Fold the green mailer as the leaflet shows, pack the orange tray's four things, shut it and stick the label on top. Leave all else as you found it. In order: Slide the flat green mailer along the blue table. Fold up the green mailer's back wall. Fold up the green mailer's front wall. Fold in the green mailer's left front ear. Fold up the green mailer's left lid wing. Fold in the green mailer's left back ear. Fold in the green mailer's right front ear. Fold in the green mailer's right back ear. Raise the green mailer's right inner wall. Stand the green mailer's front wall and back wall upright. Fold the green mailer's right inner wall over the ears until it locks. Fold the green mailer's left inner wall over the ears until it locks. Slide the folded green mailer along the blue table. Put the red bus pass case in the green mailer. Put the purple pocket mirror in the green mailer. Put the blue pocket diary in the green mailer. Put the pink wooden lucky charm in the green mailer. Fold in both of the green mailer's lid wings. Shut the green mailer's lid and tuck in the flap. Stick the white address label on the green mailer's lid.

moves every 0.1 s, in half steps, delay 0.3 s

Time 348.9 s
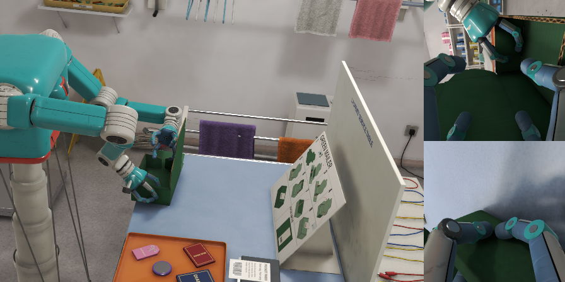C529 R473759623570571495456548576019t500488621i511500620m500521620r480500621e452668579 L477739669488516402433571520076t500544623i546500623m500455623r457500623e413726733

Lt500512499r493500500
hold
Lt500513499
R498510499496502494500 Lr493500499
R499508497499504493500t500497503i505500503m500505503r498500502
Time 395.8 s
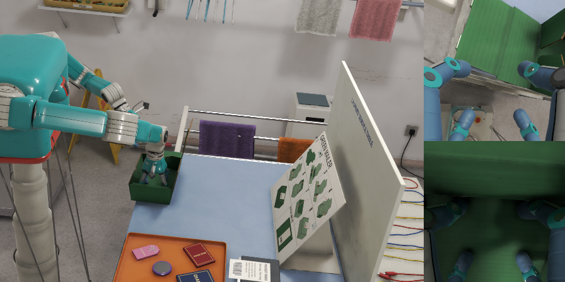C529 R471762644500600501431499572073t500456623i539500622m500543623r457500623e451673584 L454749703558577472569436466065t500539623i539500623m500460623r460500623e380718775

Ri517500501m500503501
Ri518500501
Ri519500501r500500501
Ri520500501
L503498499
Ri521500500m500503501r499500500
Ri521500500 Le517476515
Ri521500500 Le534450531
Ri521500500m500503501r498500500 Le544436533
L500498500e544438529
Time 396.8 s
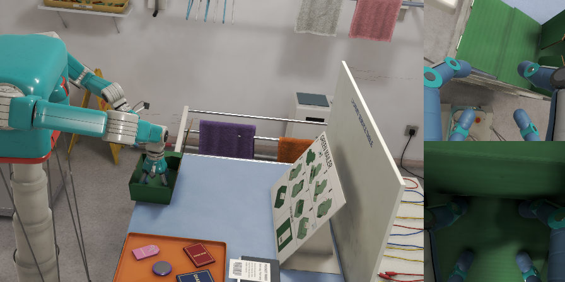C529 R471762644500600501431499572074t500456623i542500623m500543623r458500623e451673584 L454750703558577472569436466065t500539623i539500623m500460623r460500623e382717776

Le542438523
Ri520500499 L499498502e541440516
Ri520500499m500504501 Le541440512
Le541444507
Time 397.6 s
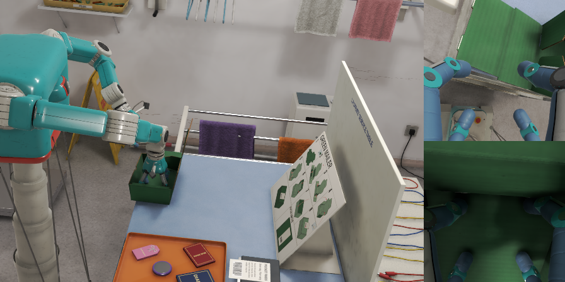C529 R472762644499600501431499572074t500456623i546500623m500544623r456500623e451673584 L454750703558577472569436466065t500539623i539500623m500460623r460500623e400691784

L501496498502502496500t500506500i506500500m500494500r494500500e529464492
R493518492i514500500 L504492496503508490500e511486496
R493520492i513500500 L506488492506516479500e497504501
R493522492 L511482488510526467500i503500500e489512504
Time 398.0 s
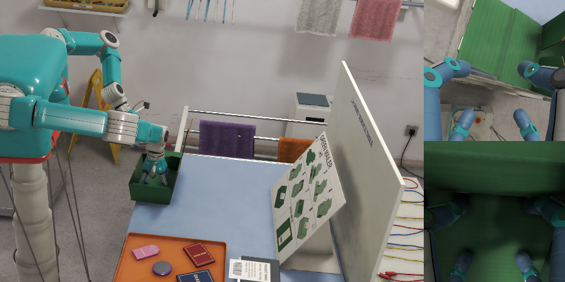C529 R472762644499600501431499572074t500456623i547500623m500544623r456500623e451673584 L454750703558576472568436466065t500539623i539500623m500460623r460500623e407681783

Ri512500500 L517476484515534458500
L519476485517538453500
Ri511500501 L519476485515538452500
Ri510500501 L519476485515540452500
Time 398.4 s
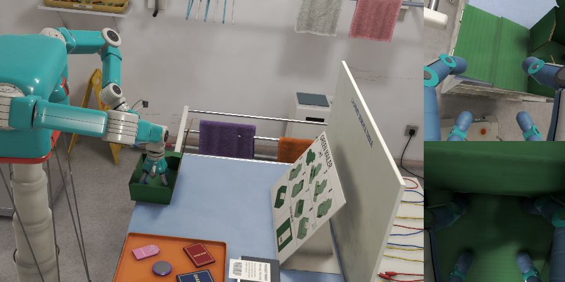C529 R472762644499600500431499572074t500456623i547500623m500544623r456500623e451673584 L456747701567566467549427453076t500545623i545500623m500455623r455500623e405682784

L519474485515540452500
Ri509500501 L519474485515538452500
Ri508500501 L522474484514538451500
Rm500503501 L522476482514538451500
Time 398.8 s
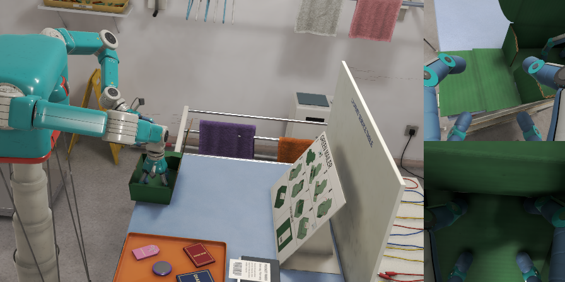C529 R472762644499600500431499572074t500456623i547500623m500544623r456500623e451673584 L461741697576545452505423436077t500545623i545500623m500455623r455500623e402684785

Ri507500501 L522482480515538452500e493522496
L522486480515536456500e500522491
Ri506500501 L522490478515534458500e518510487
Ri505500501 L523492476515536454500e541492481
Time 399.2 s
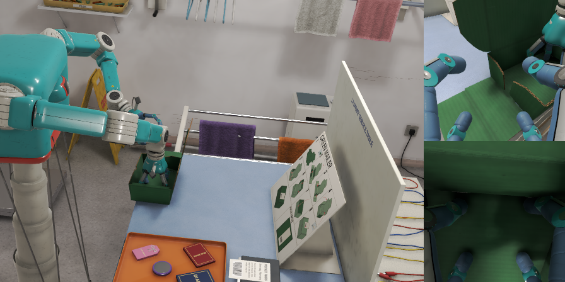C529 R472762644499600500431499572074t500456623i547500623m500544623r456500623e451673584 L465736694572523435461437433077t500545623i545500623m500455623r455500623e399689785

L525490472515538452500e559480472
Ri504500501 L523490472515540452500
L523490472515540452500
Ri503500502 L523490472516540450500
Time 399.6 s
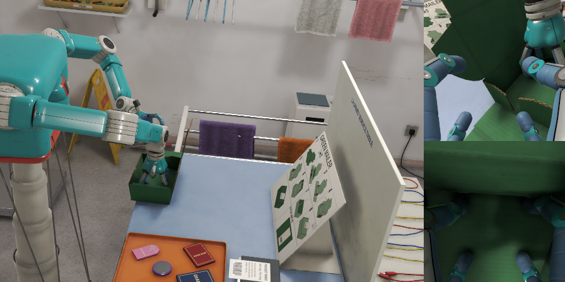C529 R472762644499600500431499572074t500456623i547500623m500544623r456500623e451673584 L470734689559509420427463442077t500545623i545500623m500455623r455500623e406688781

Ri502500502r500500501 L525490472516538450500
L525490472515538452500
Ri502500502 L524490470517538453500
Ri501500501 L523494469517538453500e557476437
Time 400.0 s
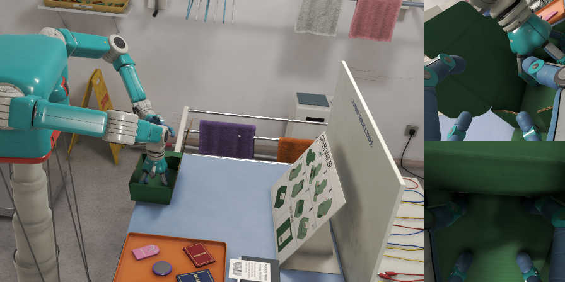C529 R472762644499600500431499572074t500456623i547500623m500544623r456500623e451673584 L474732682535502406406500465077t500545623i545500623m500455623r455500623e419684772

L518498469515538452500e560470425
Ri500500501 L514502467514536455500e552474423
Rm500502501 L509510469513530462500e539484432
L502520474509522473500e524500447
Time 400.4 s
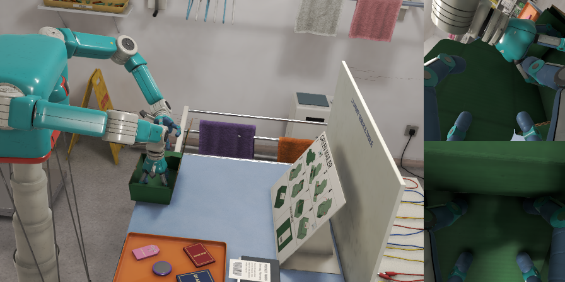C529 R471762644499600500431499572075t500456623i546500624m500544623r456500623e451673584 L478731676509505400407536494077t500545623i545500623m500455623r455500623e431679759

Ri499500501r501500500 L497528483506512483500e514510464
L494530490504506493500e505512478
Ri498500501 L493524496502502501500e504514484
L487520498501502507500
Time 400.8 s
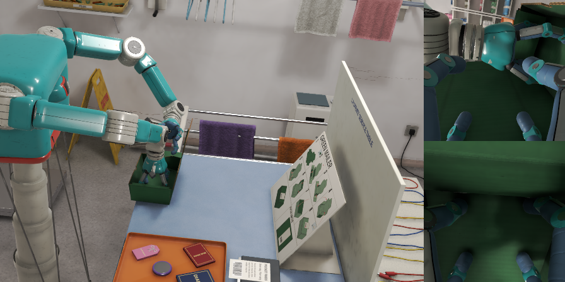C529 R471762644499600501431499572075t500456623i546500623m500544623r456500623e451673584 L479735670491513401420558515077t500545623i545500623m500455623r455500623e437678747

Ri497500501 L482520500r497500500
R495524493m500501500 L483520503r493500500
Ri497500501r502500500 L487518504500500500500r490500500
L484520501500502496500r489500500
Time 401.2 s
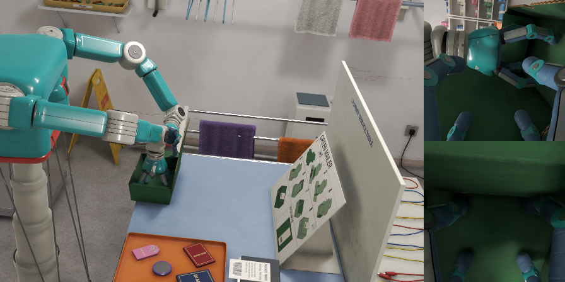C529 R471762644499600501431499572075t500456623i545500623m500545623r455500623e451673584 L477739669488514402421559518077t500545623i545500623m500455623r461500623e438679745

Rm500500501r503500500 L484522501499502493500r487500499
Ri496500501 L487522500499500493500r486500499
Rm500499501 L490522502498500495500r485500499
Rr504500500 L495524502500500496500t500505500r486500499
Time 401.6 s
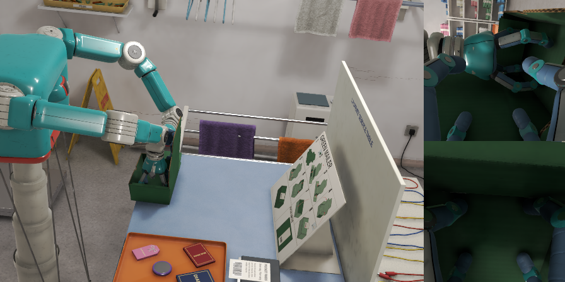C529 R471762644499600500431499572076t500456623i545500623m500545623r455500623e451673584 L475740669489514402425564518077t500545623i545500623m500455623r462500623e437680746

L497524501500498496500t500507501r485500499
Rm500498501 L498524504499498497500t500510501r484500499
Lt500512501
Rr504500501 Lt500513500r483500499
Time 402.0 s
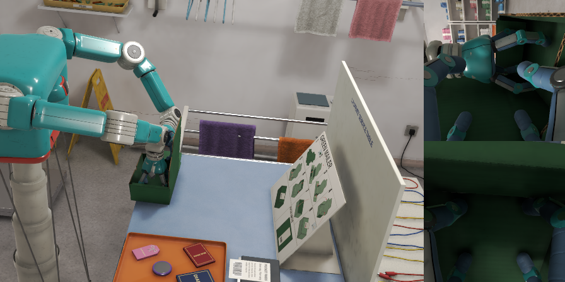C529 R471762644499600501431499572075t500456623i545500623m500545623r455500623e451673584 L474740669489515402430569518070t500539623i545500623m500455623r459500623e437680747

Ri496500502 L496524503t500514500r482500498
Lt500514499r482500498
Rm500497501 L496524504t500515499r482500498
Ri496500501 Lt500515499r481500498
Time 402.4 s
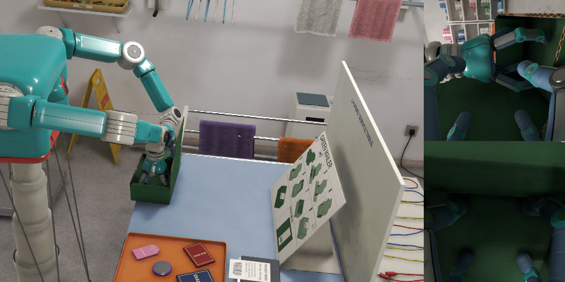C529 R471762644499600501431499572075t500456623i544500623m500545623r456500623e451673584 L475740669490514402431571517072t500540624i545500623m500455623r458500624e437680747

Rm500497500 Lt500515499
Lt500515498r481500497
Rr504500500 Lt500515498
Ri495500501m500496500 L495526506500500509500t500515498
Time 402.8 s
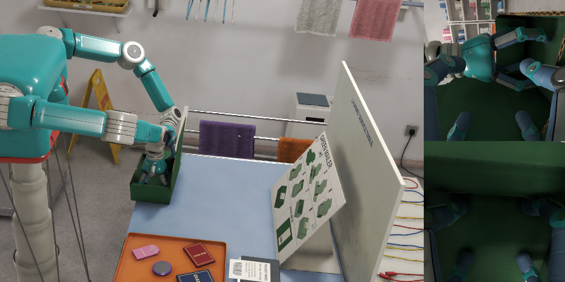C529 R471762644499600501431499572075t500456623i544500623m500545623r456500624e451673584 L475739668490514402432571517074t500543623i545500623m500455623r456500624e437680747

L496524507501498516500
L497520505502498523500t500514499
L502518505502498523500
Rm500495500 L503516504501498521500t500497500i495500499m500505499r498500499
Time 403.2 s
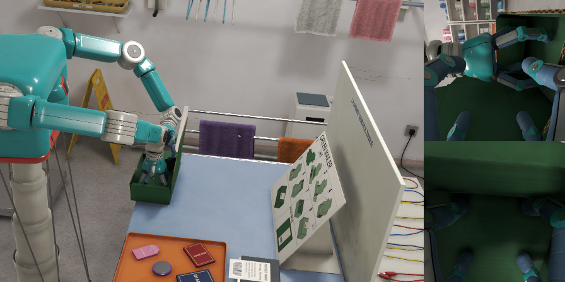C529 R471762644500600501431499572075t500456623i544500623m500545623r456500623e451673584 L475739668489514402430569518078t500547623i545500623m500455623r455500624e437680746

Rr504500499 L497516505500498518500t500481500i483500498m500516498r513500498
L491518504t500471497i472500493m500528493r526500493
L486518502497500505500t500495501i505500501m500495501r492500501
L487512500497500496500t500505501r481500502
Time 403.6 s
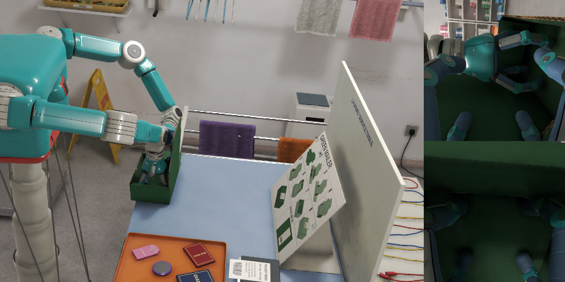C529 R471762644500600501431499572075t500456623i544500623m500545623r456500623e451673584 L475739669488515402423561518084t500554622i544500623m500457623r459500623e438679746

R498522495 L493506501496500489500t500511502r472500503
R498520495m500494501r502500501 L496512504500500487500t500509500r474500500
R497510496r501500501 L500516504499498488500t500509500r475500499
R498494499r500500501 L504518506500498491500t500511500r475500498
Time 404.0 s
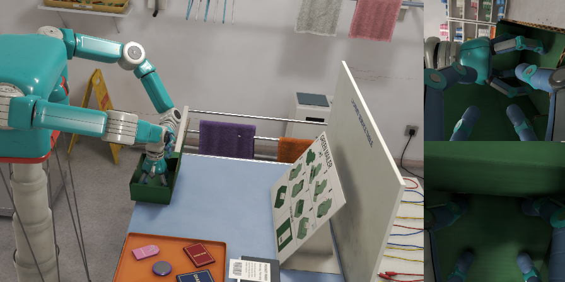C529 R471762644499600500430499572075t500456623i544500623m500545623r458500622e451673584 L473741669488514402423561518066t500540623i540500623m500460623r467500623e437680747

R502470501500502496500t500508500i493500500m500493500r506500500 L504520506501498494500t500512500r475500498
R505438498500502491500t500510500i494500500m500494500 L504520506t500513500r474500497
R507420490499506484500t500505500i495500500m500494500e505430480 L503520508501498498500t500513500r472500497
R510418476497510474500t500502500i499500500m500499500r502500500e501416476 Lt500512499r471500496
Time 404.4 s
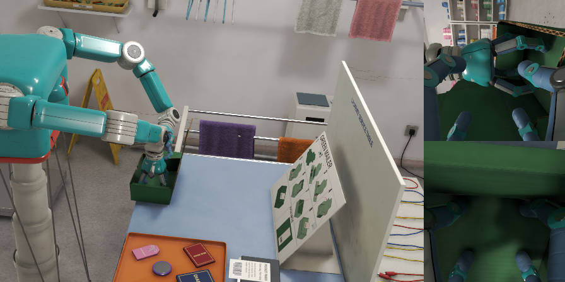C529 R470761644499600500431499572071t500456623i540500624m500540624r459500623e452671583 L473740668489514402428567518072t500541623i545500623m500455624r462500623e437680748

R514430464497510462500t500506498i490500497m500490497r509500498 Lt500511499r471500496
R515450456494510454500t500514496i480500493m500480493r520500494 Lr470500495
R514470451493508452500t500502500i501500500m500499500r502500500 Lr470500495
R514484451495506453500 Lt500509499
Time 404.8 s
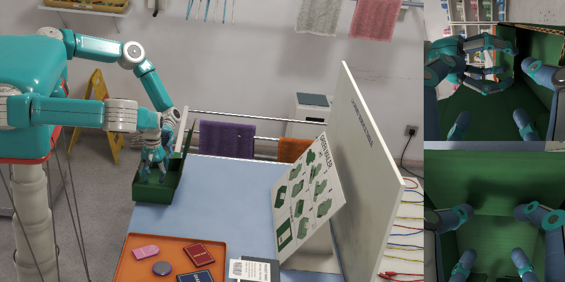C529 R472745640515599499435511576058t500463623i534500624m500535624r464500623e452655578 L473740668489514402429569518077t500545624i546500623m500454624r460500624e437680748

R513490457495506457500 Lr469500494
R510494471497504467500
R507496486498502481500i502500500 Lr469500494
R504500493499502493500 Lr468500493
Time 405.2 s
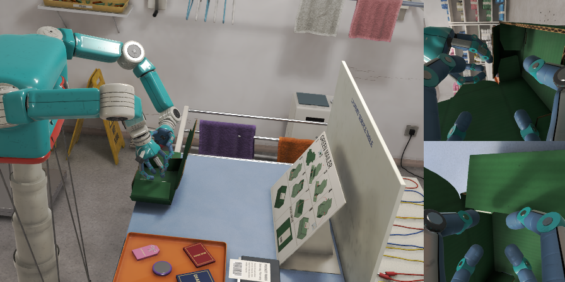C529 R475739629548588494448534578049t500468623i530500623m500530622r470500622e451649575 L473739668489514402430569518078t500546623i546500623m500454624r458500624e437680748

R504500497m500501500 Lt500508499
hold
Lt500507499r468500493
Lr467500492
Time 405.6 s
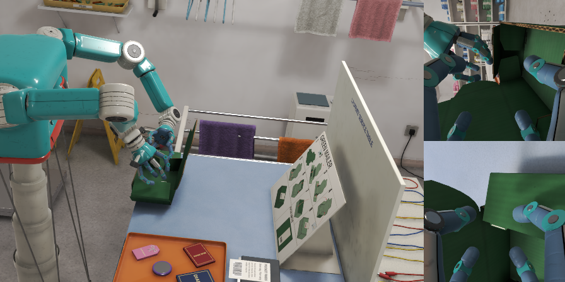C529 R476738626558581492454541578053t500467623i534500623m500533623r467500623e451649575 L473739668488513402430569518079t500547623i546500623m500454624r457500624e437680748

hold
R507502504 Lt500507499
Lr467500492
R506502501
Lt500506500
Lr467500492
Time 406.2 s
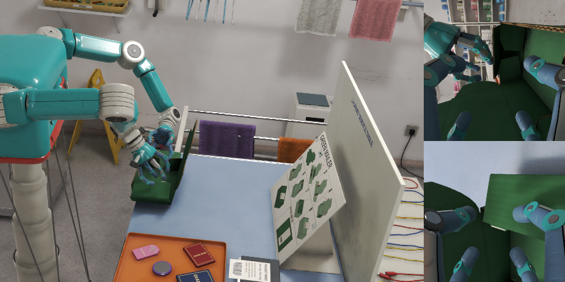C529 R477739626558581491454542578053t500467623i534500623m500534623r467500623e451649575 L473739668488513402430569518079t500547623i546500623m500454624r456500624e437680748

R504500502 Lr466500491
R504498502t500494500i506500500m500506500r493500500
R504490502
R503484499504498502500
R502482492512494506500 Lt500505500r466500491
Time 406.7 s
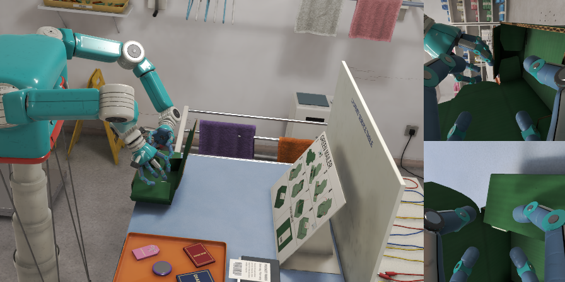C529 R477739626558581491454541578055t500466623i534500623m500534623r466500623e451649575 L473739668488513402430569518078t500547623i546500623m500454624r456500624e437680748

R502488483522490514500t500499500
R500498473532488521500
R499506466539484524500 Lr465500491
R498510463543482526500
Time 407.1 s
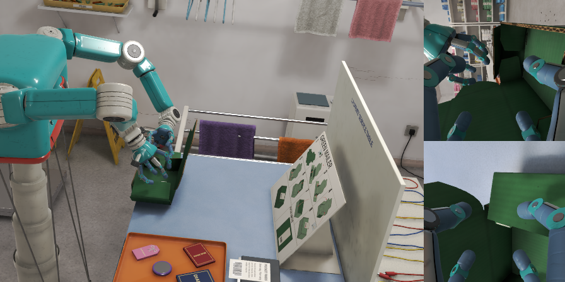C529 R477735624554584501449532580065t500461623i539500623m500539623r461500623e450646566 L473739668488513402430569518078t500546623i546500623m500454624r456500624e437680748

R497512462545482527500e459504408
R496514464545482527500e464490435
R493514474543482526500e483464485
R503508481536488518500 Lt500505499r465500490
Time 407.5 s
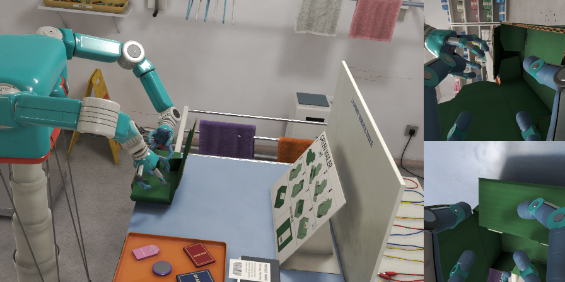C529 R475737617536587533437496577065t500461623i539500623m500539623r460500623e442647544 L473739668488513402430569518078t500546623i546500623m500454624r456500624e437680748

R511500483530492511500e515440564
R505502482527490514500e514474547 Lr465500490
R494516481529488519500e514516521
R497524487527488518500e512540499 Lr464500491
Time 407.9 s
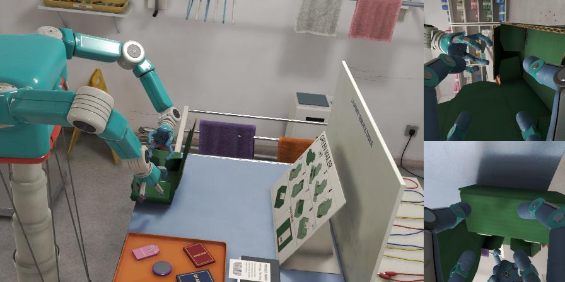C529 R475739613521578559433468567065t500461623i539500623m500539623r460500623e441637548 L473739668488513402430570518077t500545623i546500623m500454624r456500623e437680748

R500530504518492514500e511550492 Lt500506500
R503530521510496507500e510548494
R505522534e508538497
R507514539e507528504 Lt500506500
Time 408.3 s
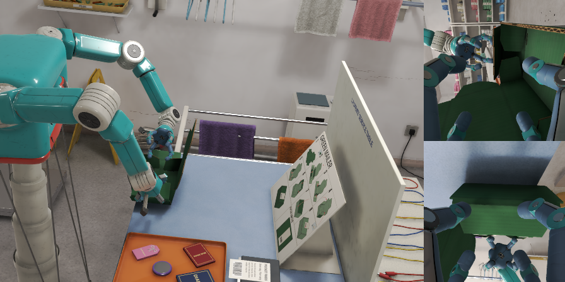C529 R473743610507568573433449554065t500461623i539500623m500539623r460500623e444643550 L473739668488513402430569518077t500545623i546500623m500454624r455500623e437680748

R507506544e506522505
R507504544497500501500e505516507
R506508546493500501500e510510521
R507510539486500502500i504500502e514498539 Lt500507500r474500492
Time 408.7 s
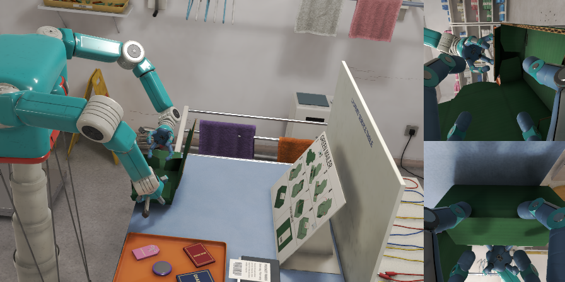C529 R474746618506567574433448553065t500461623i538500622m500539623r460500623e445649550 L473739668489513402430569518077t500545623i546500623m500454624r451500623e437680748

R505512534475500501500i506500502e517478564 Lr479500493
R503512524466502501500e516460589 Lr501500500
R496510512461502502500i501500500 Lt500499500r518500505
R495516506458500503500e504460616 Lt500498500r523500506
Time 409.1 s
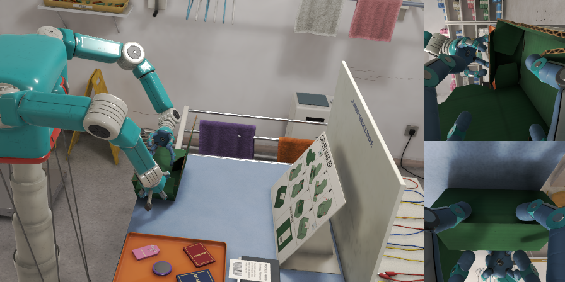C529 R475748625504575566433453558066t500461623i539500623m500540623r460500623e448648559 L473743669489515402429568518082t500551623i546500623m500454624r426500618e436682748

R496520504461500502500i499500500m500496501r503500501e499476596 Lt500497500r522500504
R497524501463500502500m500494501r505500501e499496573 Lt500497500
R497528496462500503500t500507500i493500500m500491501r508500500e498504566
R496534496461502502500t500512500i488500500m500487501r512500500e498512566 Lt500498500r504500500
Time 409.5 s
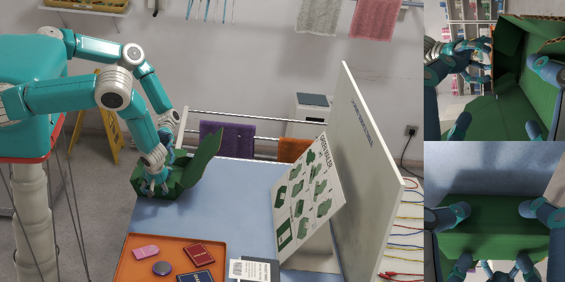C529 R475748628503589545434468568071t500461623i541500623m500545622r455500623e449637580 L473743670490514402429568517081t500549623i546500623m500454624r446500623e436682748

R494538495460502504500t500512500i488500500m500487501e497518572
R494544490457502505500t500511500i488500500e495524580 L503500499500500500500
R492548485455502504500t500505500i495500500m500487501e492530586
R492554480460502500500t500504500i495500500e494536573
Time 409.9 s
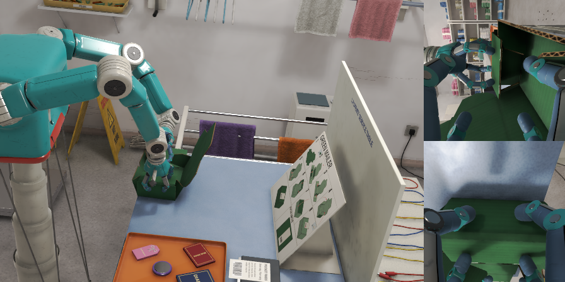C529 R476748630503597525435482574066t500470623i532500623m500550622r454500623e447636589 L473743669490514402429568517077t500546623i546500623m500454624r454500623e436682748

R506502496504500502500t500492500i507500500m500480502r514500500e501500494 L505500498
R513480509t500491500m500481501r512500500e501488480
Rt500491500m500491500r509500500e496484494
Rt500496500i504500499m500497500r504500500
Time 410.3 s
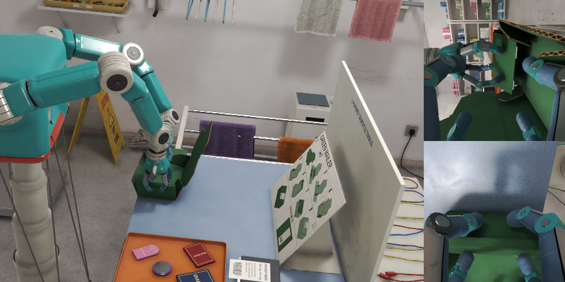C529 R476752630501599514435490575052t500474623i526500623m500540623r463500623e447638595 L473743670490514401429568517077t500545623i546500623m500454624r455500623e436682748

Rt500499500i502500499r499500500
Rm500502500
Rr497500500
Ri499500500
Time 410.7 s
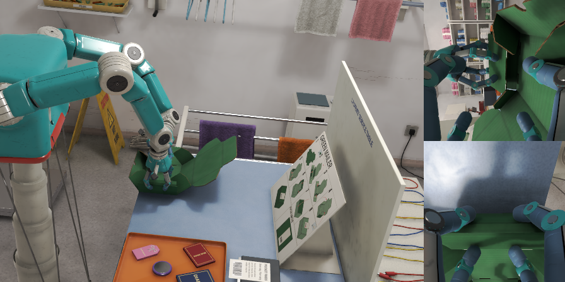C529 R476749631502599517435489575052t500466623i534500623m500531623r469500623e447636594 L473743670490514402429568517077t500545623i546500623m500454624r455500623e436682748

hold
hold
R499494497i498500500 L500496500
R498490499 L500492500
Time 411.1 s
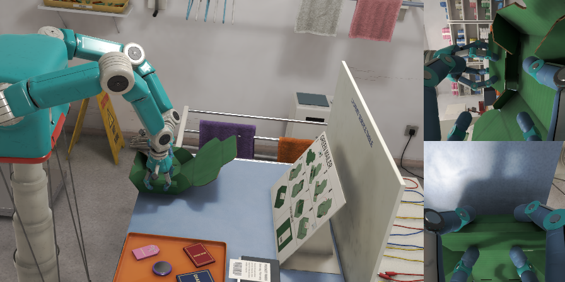C529 R477749631502599516435489575053t500466623i535500623m500533623r467500623e447636594 L473743669490514402429568517077t500545623i546500623m500454624r455500623e436682748

R496484498 L499484502
R497478496i498500500 L499478502
R498472495 L499472502
R498466495 L500466504
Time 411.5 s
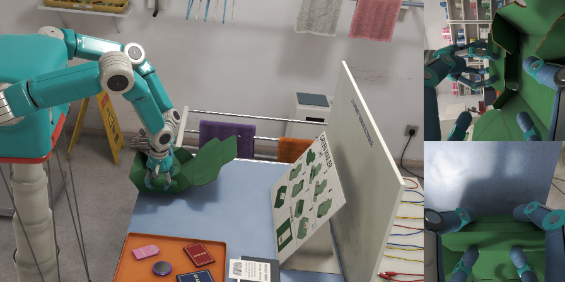C529 R477747630502599516435489575054t500466623i534500623m500533623r467500623e446634594 L473741669490514402429568517077t500545623i546500623m500454624r455500623e436681748

R497462496 L498462508
R497460496 L497462510
R497468496 L498470508
R499478497 L500478504
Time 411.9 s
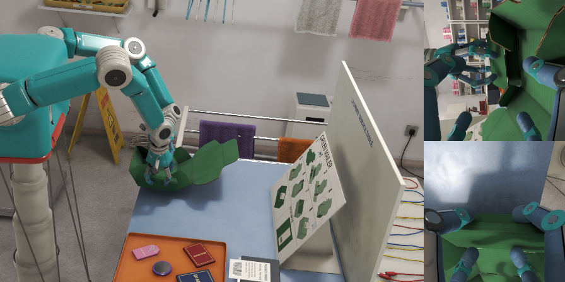C529 R477741629502599516435489575054t500466623i533500623m500533623r467500623e444629592 L474735671490514402429568517077t500545623i546500623m500454624r455500623e436675751

R499488497i499500499 L499488502
hold
hold
hold
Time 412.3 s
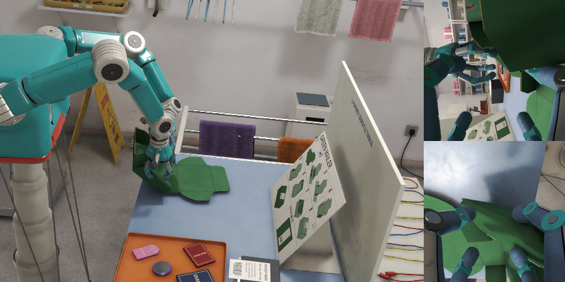C529 R477736629502599516435489575054t500466623i533500623m500533623r467500623e443626591 L474731672490514402429568517077t500545623i546500623m500454624r455500623e436672753

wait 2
R494496499i499500500 L496498500
hold
R496496500
hold
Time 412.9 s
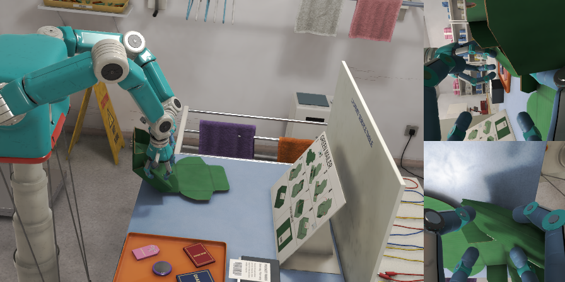C529 R476736629502599516435489575054t500466623i533500623m500533623r467500623e443625591 L474731672489514402429568517077t500545623i546500623m500454624r455500623e436672753

L498496499
hold
hold
R498498499 L502496501
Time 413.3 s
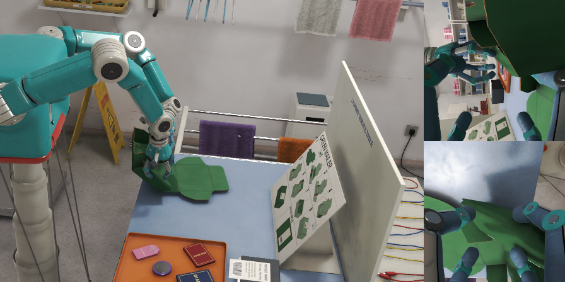C529 R476736628502599516435489575054t500466623i533500623m500533623r467500623e443625591 L473730672489514402429568517077t500545623i546500623m500454624r455500623e436672753

R499502497 L505496503
R500506496 L511494505
R501508494 L516490508
R503506490 L521480513
R505502485t500503500i497500500m500497500r503500500 L521468520
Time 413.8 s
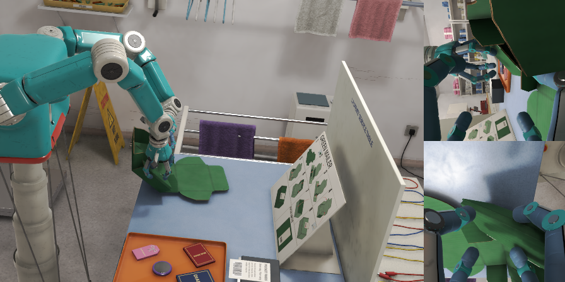C529 R476737628502599516435489575054t500466623i533500623m500533623r467500623e443626590 L475730672490514402429568517077t500546623i546500623m500454624r455500623e436672753

R506490483t500505500i495500500m500495500r505500500 L519460530
R506478483t500505500m500495500 L515456537
R504460484t500505500i496500500m500495500r505500500e492478471 L505454547
R501444485t500505498i493500498m500493498r507500498e489470461 L496456561
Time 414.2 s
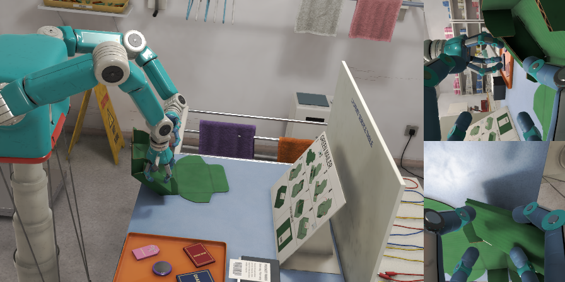C529 R477738626502599516435489575051t500468623i532500623m500532623r468500623e444627588 L479726676489514402429568517077t500546623i546500623m500454624r455500623e436669753

R493426487t500502500i499500500m500498500r502500500e481462450 L487456570
R486416488i499500500e474458440 L482458576
R484408487i501500501e473462435 L479460577
R483410489e471468434 L481464573499500502500
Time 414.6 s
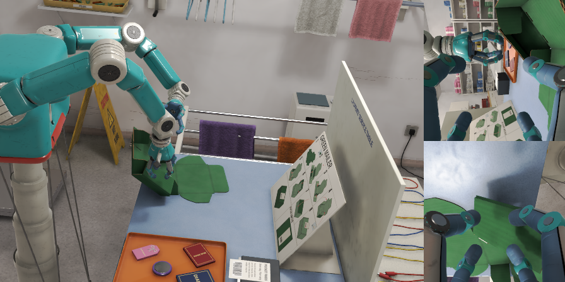C529 R478729623502599517435489575038t500474622i526500622m500526623r474500622e441620580 L481717687490514402429568517077t500546623i546500623m500454624r455500623e432661760

R485428490e478482446 L484472557
R489448495e484488465 L490480538500500500500
R495474497500500500500 L495488518
R496490498
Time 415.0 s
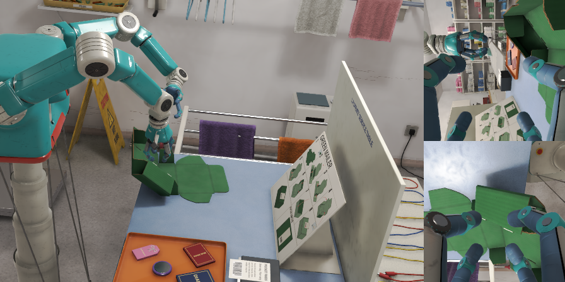C529 R475711620502599517434489575039t500473623i527500623m500526623r473500623e435613567 L477709703490514402429568517077t500546623i546500623m500454624r455500623e426656768

hold
hold
hold
R498498504
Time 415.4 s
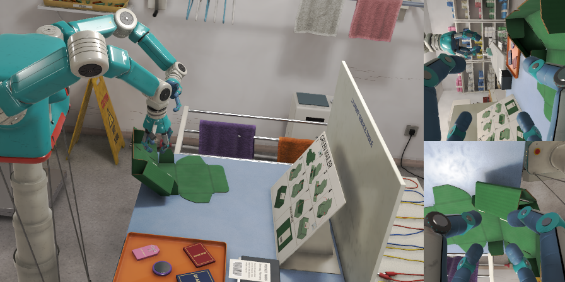C529 R474706620502599516434489575040t500473623i527500623m500526623r473500623e434612565 L476707707490514402429568517077t500546623i546500623m500454624r455500623e425655769

R495498515506498501500
R492498534513494500500e504506502
R487498552521490499500e505506507
R484496568528488498500e509510509
R482492585533486497500e512514506 L497496501
